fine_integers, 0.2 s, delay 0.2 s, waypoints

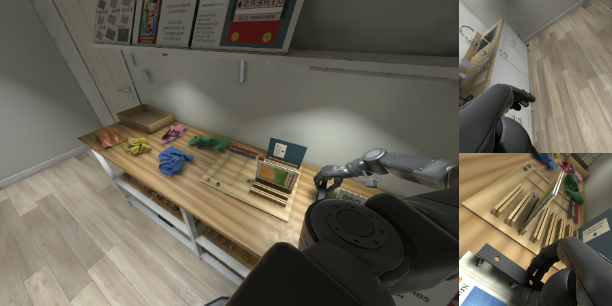R 82 -663 76, 0 0 -100, 96 27 0, 18, tips 15 30 124, 23 63 125, 6 63 125, -10 42 56, -22 42 51. L 275 380 344, 0 0 -100, -87 -50 0, 96, tips 15 12 123, 21 -106 124, 4 -106 125, -13 -107 122, -28 -104 102. Base. Head -43 39. Camera 51 -60 622, 57 -53 -62, -68 -73 0
8220,-66261,7573,-18933,-25027,6,1772,1518,3009,12402,2321,6296,12523,626,6267,12484,-987,4244,5606,-2159,4156,5099,27530,38030,34436,-27191,15681,-8,9600,1507,1202,12308,2108,-10566,12423,399,-10619,12530,-1252,-10690,12154,-2813,-10437,10222,0,0,0,-7532,6727

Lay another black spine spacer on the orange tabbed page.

7189,-65020,6973,-18856,-25018,104,296,1674,4002,12107,2260,5852,12352,573,5754,12273,-998,4259,5577,-2096,4077,5165,27544,38030,34388,-27143,15775,-18,9600,1507,1201,12308,2108,-10565,12424,399,-10619,12530,-1252,-10690,12154,-2813,-10437,10222,59,24,1,-7506,6718
